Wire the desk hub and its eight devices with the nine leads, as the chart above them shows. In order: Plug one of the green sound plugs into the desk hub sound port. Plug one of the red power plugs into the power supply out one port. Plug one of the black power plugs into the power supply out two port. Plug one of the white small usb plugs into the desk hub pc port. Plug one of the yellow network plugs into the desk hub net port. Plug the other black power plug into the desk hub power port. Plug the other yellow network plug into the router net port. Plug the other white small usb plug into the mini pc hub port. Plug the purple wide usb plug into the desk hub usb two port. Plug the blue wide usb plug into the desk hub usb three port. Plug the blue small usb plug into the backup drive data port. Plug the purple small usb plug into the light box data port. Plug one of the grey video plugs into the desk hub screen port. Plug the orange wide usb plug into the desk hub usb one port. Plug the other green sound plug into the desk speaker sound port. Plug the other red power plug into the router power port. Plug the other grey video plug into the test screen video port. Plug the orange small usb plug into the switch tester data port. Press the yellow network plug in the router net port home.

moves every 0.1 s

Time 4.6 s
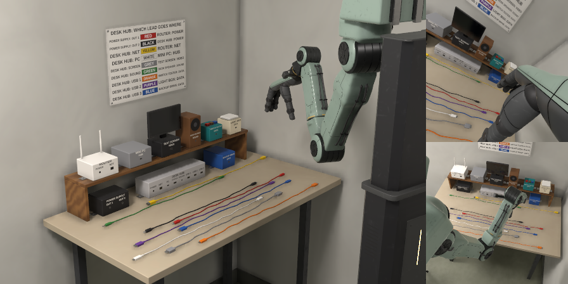C519 R560661796500600500444500583115t519487648i527625649m505626650r484626645e593672723

hold
Rm500498500
Ri497500500m500477498r500488501
Ri495500500m501448482r500451492
Ri493500499m502436455r502430465
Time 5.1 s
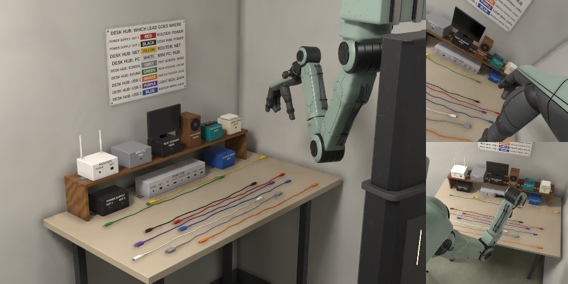C519 R560661796500600500444500583098t519487648i523624649m506585639r483591643e593672723

Rm502454450r503441438
Rm502481465r503473445
Rr501495471
Rm500498492r500500491
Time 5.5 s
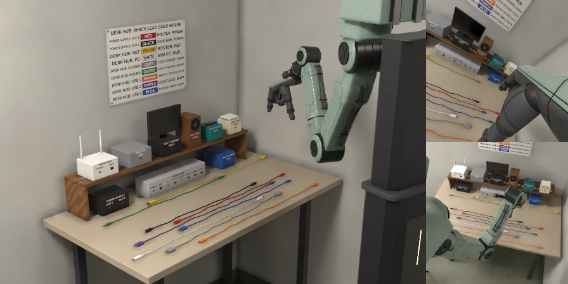C519 R560661796500600500444500583080t520487647i520621650m508553595r486548581e593672723

Rm500500494
Rm500500496r500500499 B500500504
B500500514
B500500527
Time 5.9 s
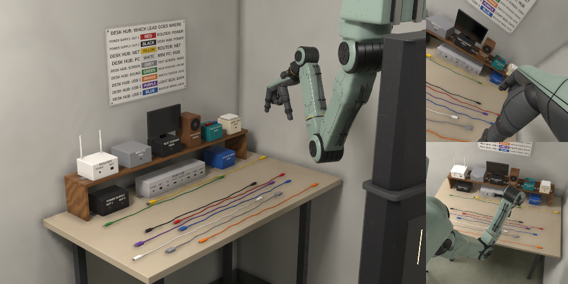C519 R556661794500600500441500581080t520487647i520621650m508553590r487548580e591672723

R498500499 B500500540
B500500549
B500500554
B500500556
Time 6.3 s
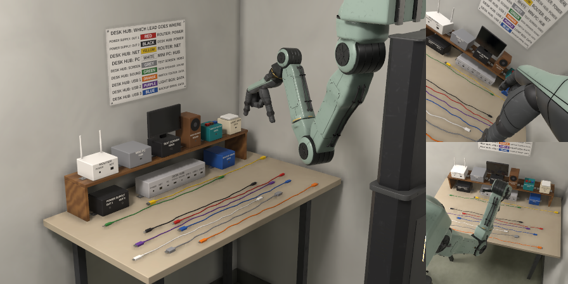C519 R538661785500600500431500573080t520487647i520621650m508553590r487548580e582672719

B500500555
B500500550
B500500541
B500500530
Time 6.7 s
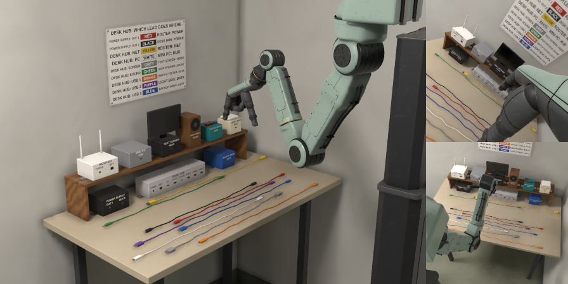C519 R518661771500600500420500561080t520487647i520621650m508553590r487548580e573672713

B500500517
R502500501 B503500505
B511500499
B523500499
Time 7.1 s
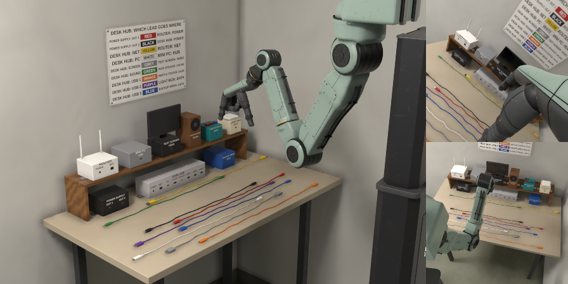C519 R515660771500600500419500559080t520487647i520621650m508553590r487548580e570672713

B535500500
B545500500
B550500500
B552500500
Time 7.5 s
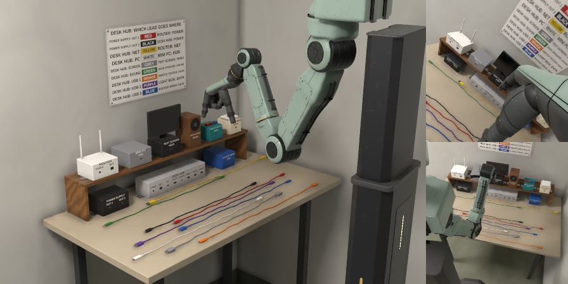C519 R497661783500600500419500559080t520487647i520621650m508553590r487548580e555672724

R501499500 B551500500
B546500500
B537500500
B526500500
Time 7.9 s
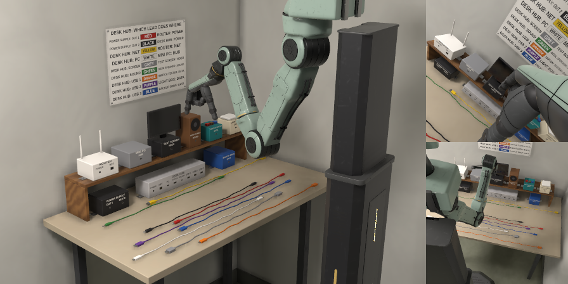C519 R482661795500600500419501559080t520487647i520621650m508553590r487548580e539672736

B514500500
hold
hold
hold
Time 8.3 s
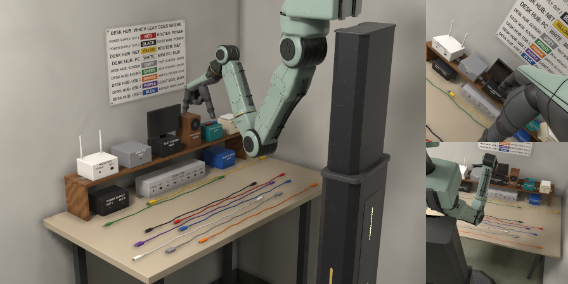C519 R481660795500600500419500559080t520487647i520621650m508553590r487548580e536672738

hold
hold
hold
hold
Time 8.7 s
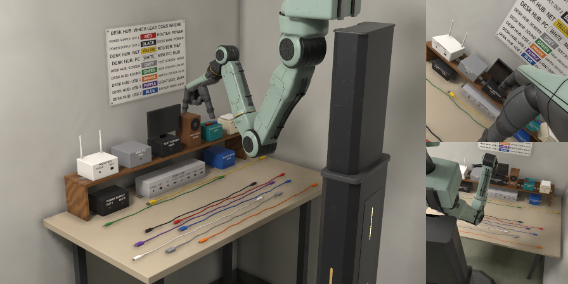C519 R481661795500600500419500559080t520487647i520621650m508553590r487548580e536672738

hold
R500502500
R499509500e500508500
R500516500e500517501
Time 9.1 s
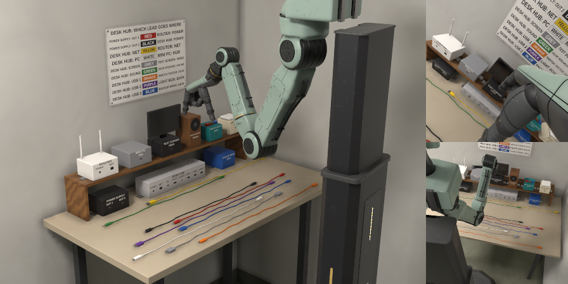C519 R481664795500600500419500559080t520487647i520621650m508553590r487548580e537673738

R500522500e500522500
R500526500e502523497
R500525500e502523497
R500521500e500521500
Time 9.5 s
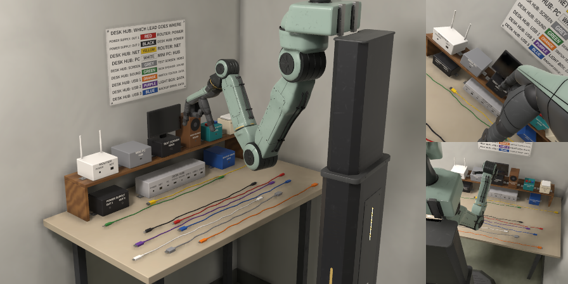C519 R481674795500600500419500559080t520487647i520621650m508553590r487548580e537683737

R500521500e500521500
R500520500e500521500
R500520500e500520500
R500518500e499519501
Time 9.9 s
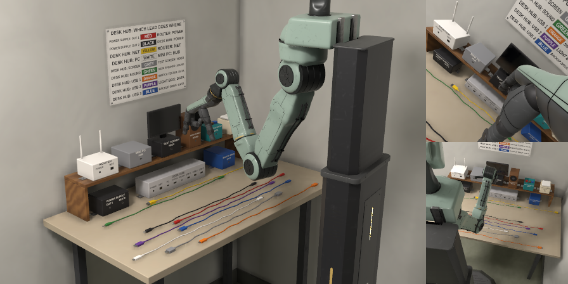C519 R481682795500600500419500559080t520487647i520621650m508553590r487548580e537692737

R500514500e498517504
R500506500e498510504
hold
hold
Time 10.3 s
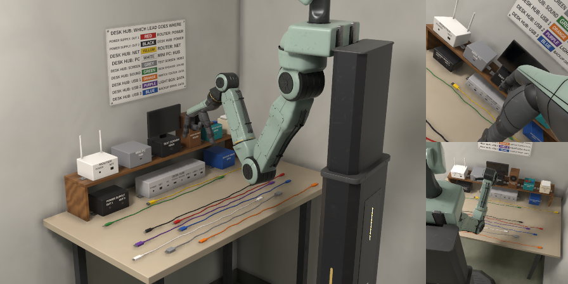C519 R481686795500600500419500559080t520487647i520621650m508553590r487548580e536697738

hold
hold
R493507494499504501500t500501500i500499500
R485513487497509503500t500504501i500496500
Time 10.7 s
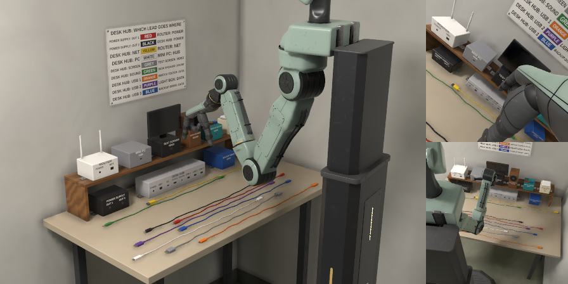C519 R479688794499600498422500563078t520488648i520617651m508553590r487548580e536697736

R478517481496513504500t500508501i500494500
R475520478497515505500t500510501i500494499
R474522477497516505500t500511500
R474521478497516506500t500510500
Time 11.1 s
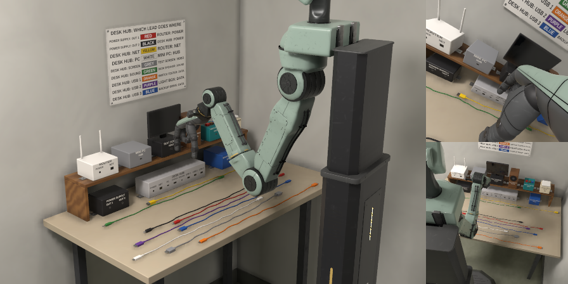C519 R467697784491599494439499579061t520500649i520609651m508553590r487548580e536702725

R474521478497515506500t500510500i500498499
R474522477497515506500t500509499i500494500
R473522477498516507500t500510493i500490495
R473522477498516507500t501511486i500489490
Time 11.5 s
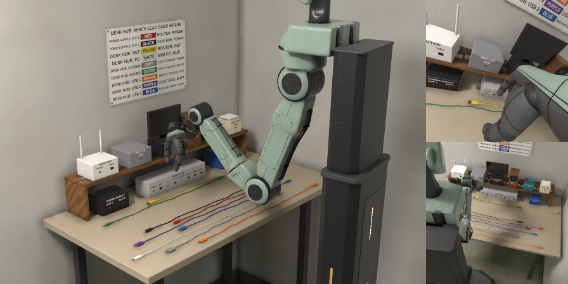C519 R455706774480598494460498592043t520514645i520599648m508553590r487548580e538705714

R474522477499515507500t502510484i501491485
R474521478499515507500t501506488i502492485
R473522477499516507500t501506493i502492491
R473522477500516507500t501508497i502491496
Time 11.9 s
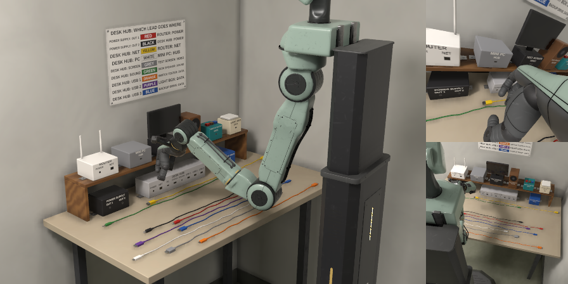C519 R443716764469595498484496599027t522524630i522588631m508553590r487548580e539706707

R473521477500515507500t500510498i501490499
R473521477500515507500i501489500
R473521477501516507500t500505500i500495500
R474522477501516507500t500505500i500496500
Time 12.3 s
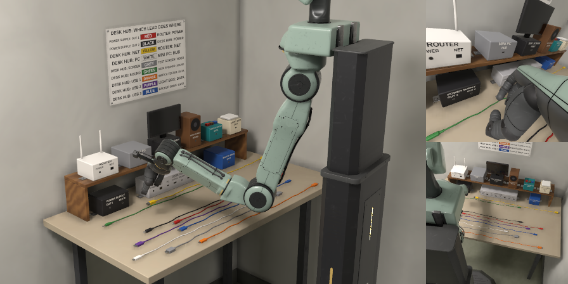C519 R430725754460591508508495600012t522533629i523577631m508552590r487548580e535706702

R473522477501516507500t501498500i501497499
R472522477502516507500t501507496i502487494m500500497r500500498
R473522477502515506500t500499500i500499500m500500501r500500501
R473521477502515506500t500502501m500500501r500500501
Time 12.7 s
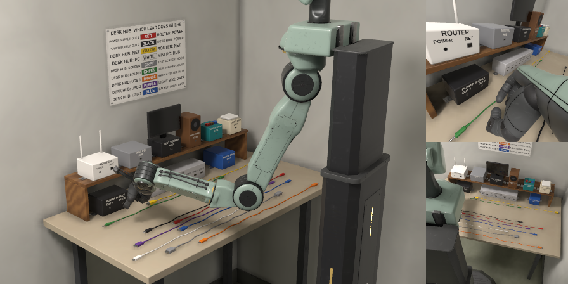C519 R418735744455586521532494594006t523536628i524571629m508552589r487548579e525702698

R475519479502514506500t500500502i499507503r500500501
R478517481502513505500
R480516483502511504500t500501500i500501500
R482514485502510503500
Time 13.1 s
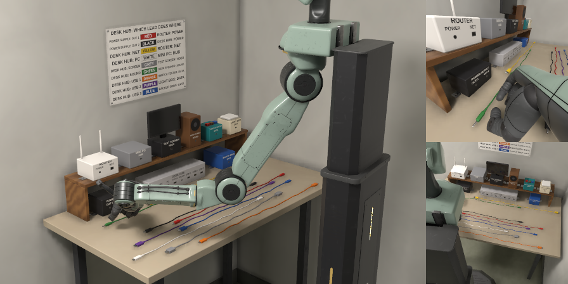C519 R408743737454582534550493586008t523537629i524576631m508552590r487548580e510695694

R488510489501507502500
R494504495500503501500
hold
hold
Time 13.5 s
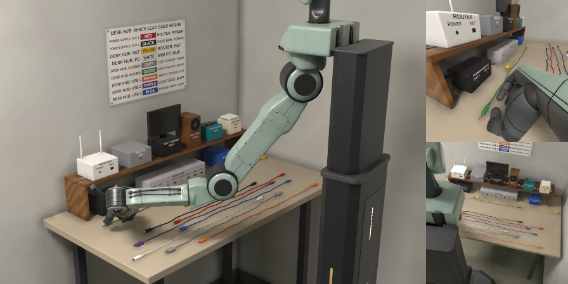C519 R406744735454581537555493583008t523537629i524576630m508552590r487548580e503690692

hold
R501499502500495500500
R501498504500489500500
R502498506500485500500
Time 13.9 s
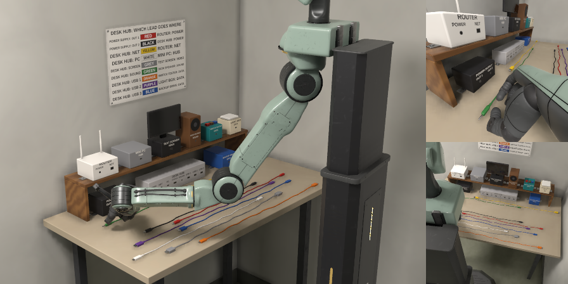C519 R406744736451581531545493589008t523537629i524576630m508552590r487548580e508693693

R502497508500483500500
R502498508500482500500
R501498507500482500500
R501498507500482500500
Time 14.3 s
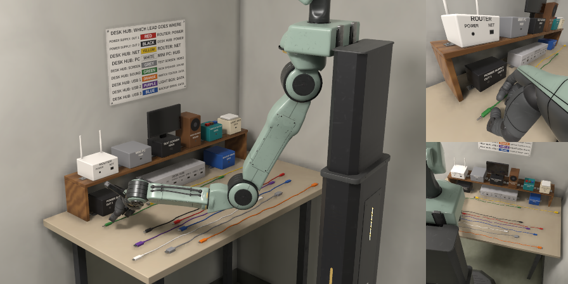C519 R406743738445582517519493598008t523537629i524576630m508552590r487548580e520700696

R501498508500482500500
R501499508500482500500
R501500507500482501500
R501500507500482501500
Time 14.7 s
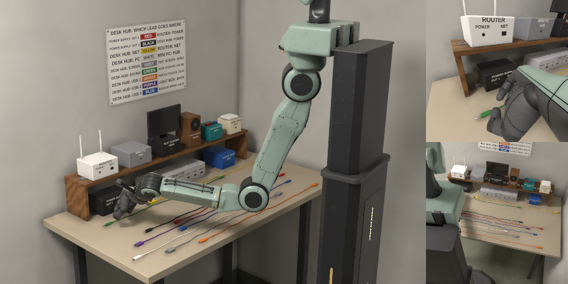C519 R406743741443582501491493599008t523537629i524576630m508552590r487548580e530704699

R501500507500482500500
R501500508500482500500
R502501508500482500500
R501501508500482500500
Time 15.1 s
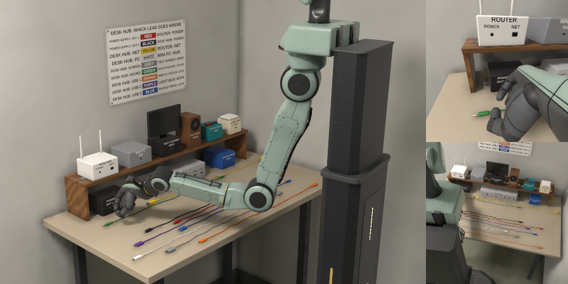C519 R407743743445582485464493593008t523537629i524576630m508552590r487548580e535706703

R500502507500482500500
R501503507500482500500
R501502508500483500500
R500501507500486500500
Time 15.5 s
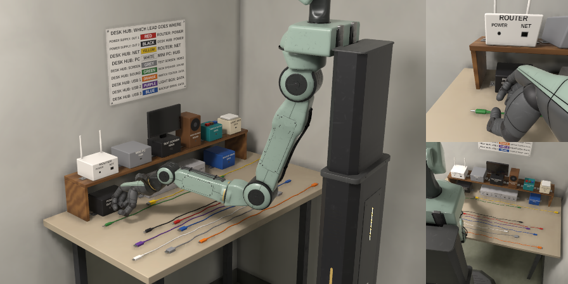C519 R407743746451583472441493580008t523537629i524576630m508552590r487548580e536705707

R500501505500489500500
R501501502500494500500
hold
hold
